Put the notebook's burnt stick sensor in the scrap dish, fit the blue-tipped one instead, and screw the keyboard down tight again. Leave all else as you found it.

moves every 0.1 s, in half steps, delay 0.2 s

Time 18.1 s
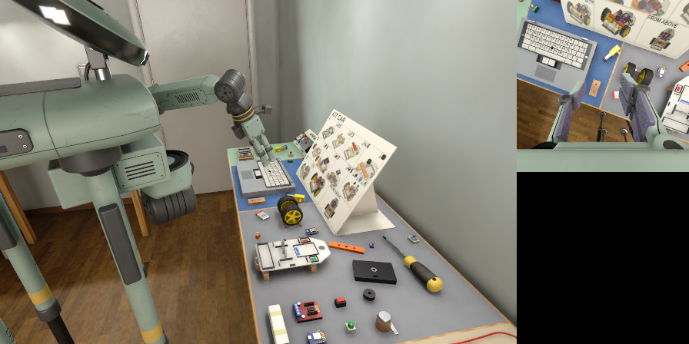C526 R499590461531592523550504414056e398554480

R586516416478470489500e640508526
R588516415475470488500e634504511
R590518414476468490500e636512503
R587518418479468491500e635516492
R587518418480470493500e632520482
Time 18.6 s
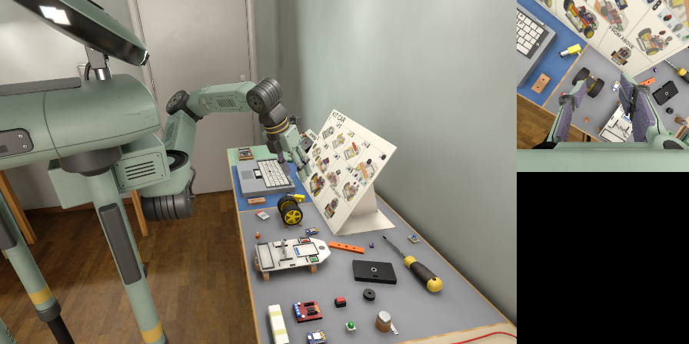C526 R523595439534593513572483433056e437557491

R589516417481468495500e625504465
R589516417485468497500e628510455
R589516417488466500500e625506440
R587518418490466503500e612492426
R585518419495466507500e606482410
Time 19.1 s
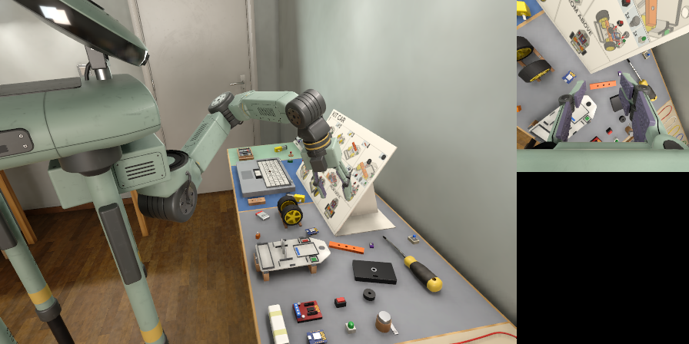C526 R546600416535593508587471460056e473559483

R586516420500466509500e603484397
R588518419505462513500
R586518420510462518500
R579516429515466519500
R575514433518466520500
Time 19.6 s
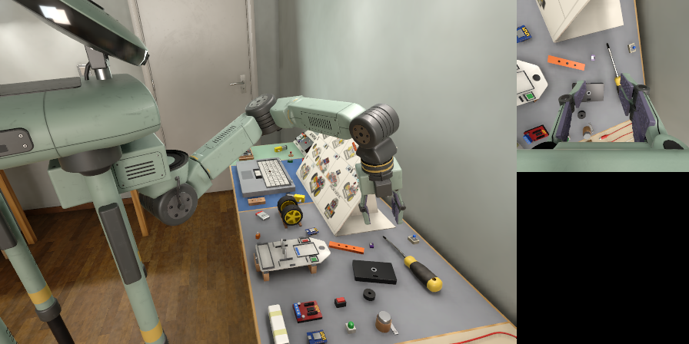C526 R569605394522596516597479491056e503556457

R565516444517470518500
R555520454516476516500
R545526466512478514500
R526544486509486509500
R509558509504494503500
